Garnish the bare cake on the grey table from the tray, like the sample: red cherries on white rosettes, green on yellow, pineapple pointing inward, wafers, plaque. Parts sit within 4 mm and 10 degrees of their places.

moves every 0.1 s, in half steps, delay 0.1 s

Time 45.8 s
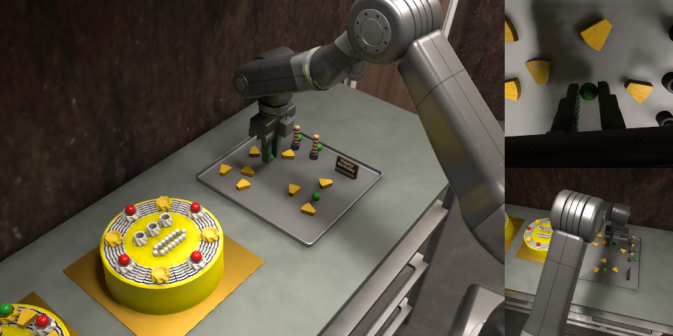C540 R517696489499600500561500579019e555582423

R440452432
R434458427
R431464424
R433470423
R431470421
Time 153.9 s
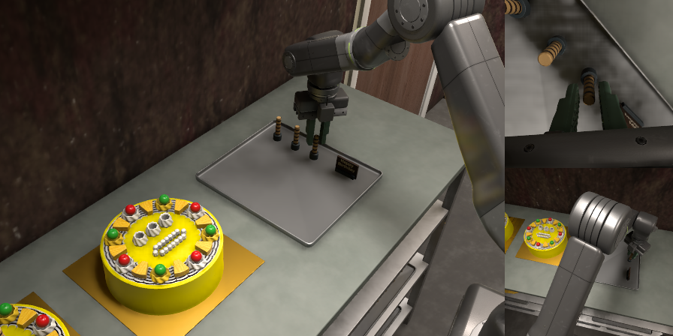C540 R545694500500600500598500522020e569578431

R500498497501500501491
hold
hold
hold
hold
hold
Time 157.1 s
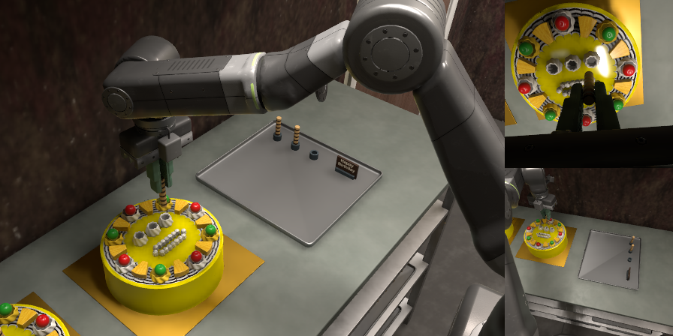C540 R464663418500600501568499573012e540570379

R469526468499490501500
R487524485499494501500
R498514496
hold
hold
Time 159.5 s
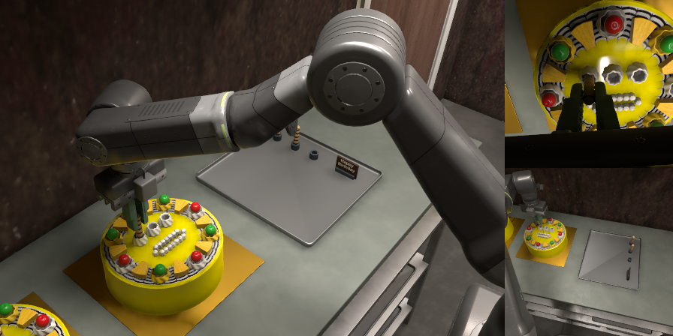C540 R458675413500600500564500577012e534576378

R503498500500500500506
hold
hold
hold
hold
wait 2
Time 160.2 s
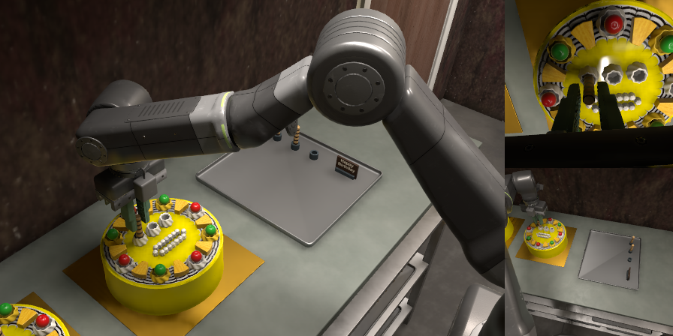C540 R458675413500600500564500577018e534576378

hold
R501476499
R504456504
R525454529
R547468555500500500503
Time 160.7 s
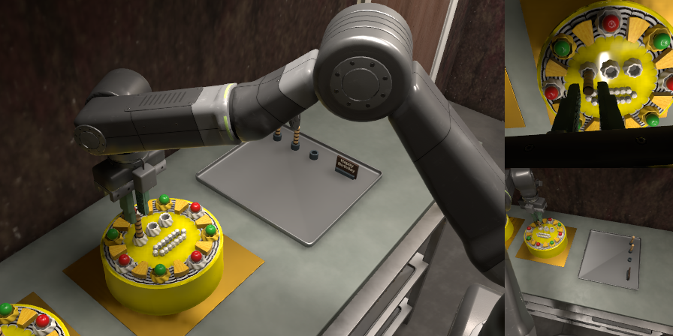C540 R460669415500600500564500577018e537573379

R560482573
R566494582
R569500584
R569504584
R568506583
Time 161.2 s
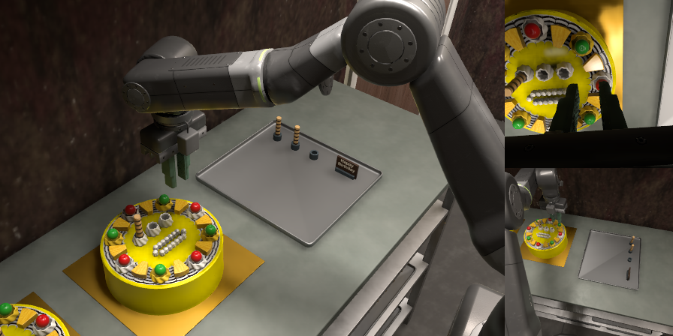C540 R475667434500600499564501577021e544568387

R569510581
R568510583
R568512583
R568512583
R569514581
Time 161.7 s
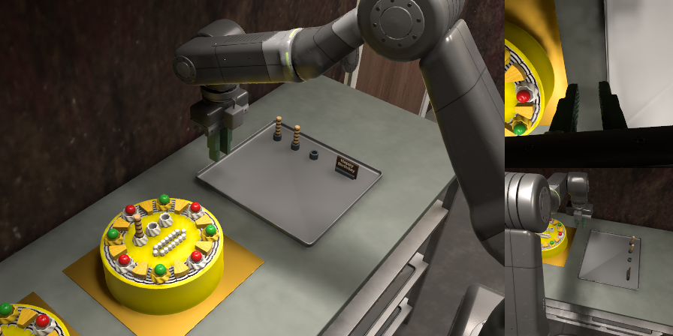C540 R495670460500600499564501577021e553568401

R569514581
R566516582
R566516582
R566518582
R567520580
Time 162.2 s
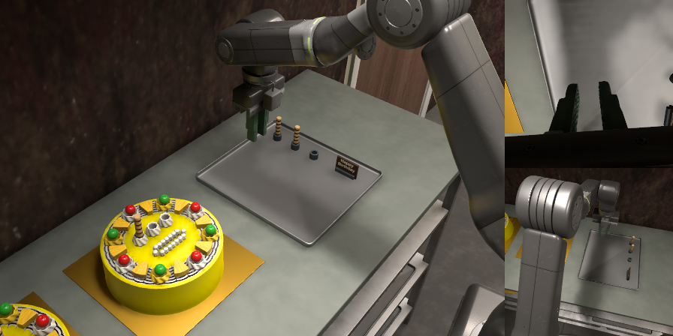C540 R512675480500600499564501577021e557571412

R566520579
R566524579
R562524577
R554526568
R545526554
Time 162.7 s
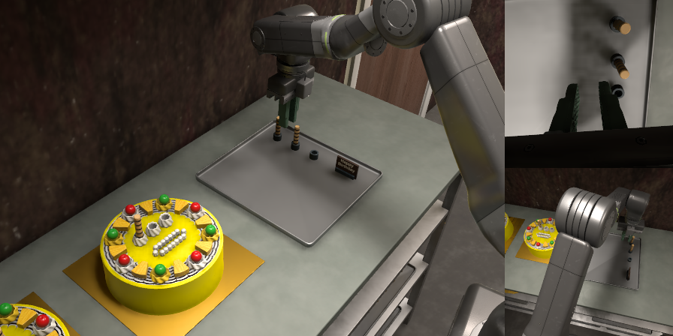C540 R530682504500600499564501577021e564580429

R531524534
R517520516
R507510504
hold
hold
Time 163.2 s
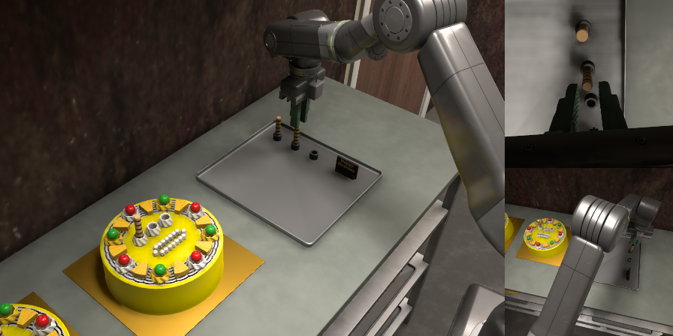C540 R535687509500600500564500577021e565584433

R500498497
hold
hold
R500498497
R498498496
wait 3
R500512497
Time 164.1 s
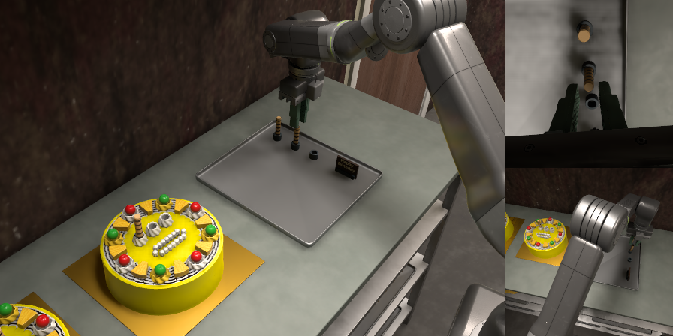C540 R535687509500600500564500577021e565584433

R500528497
R500532497
R500524497
R500514497
R501506499
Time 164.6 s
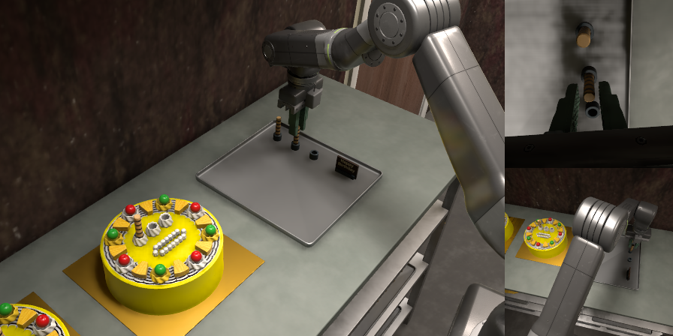C540 R534693509500600500564500577021e564587435

hold
hold
R500498497500500500490
hold
hold
hold
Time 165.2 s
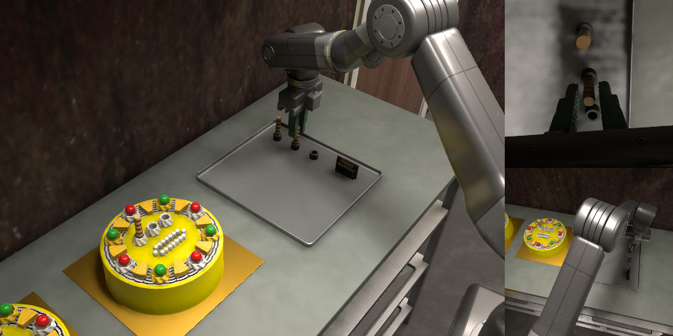C540 R534694509500600499564500577011e564587435

hold
hold
R500478497
R500456494
R488440481
R473438464
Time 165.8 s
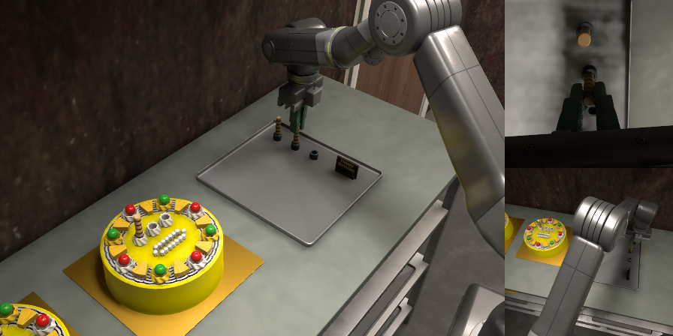C540 R534688508500600500564500577011e565583432

R456442445
R447452431
R443460421
R440466421
R438472420
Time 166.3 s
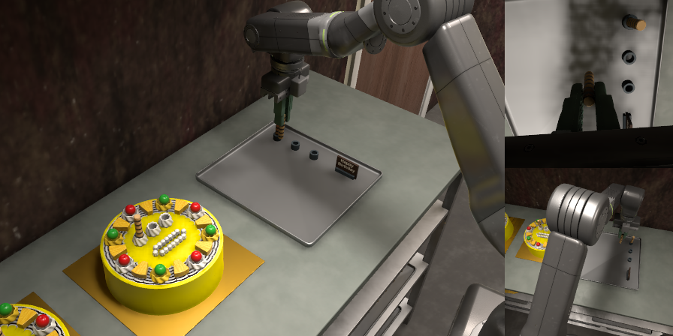C540 R521675491500600500564500577011e561573419

R438476420
R440478418
R440480418
R437482418
R437484418
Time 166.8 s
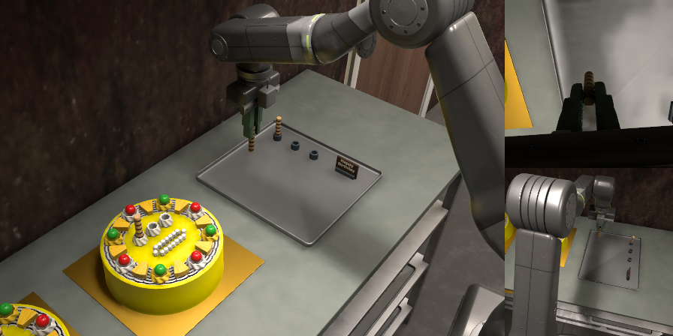C540 R504669470500600500564500577011e556568405

R438486420
R438486420
R437488418
R437490418
R438492417
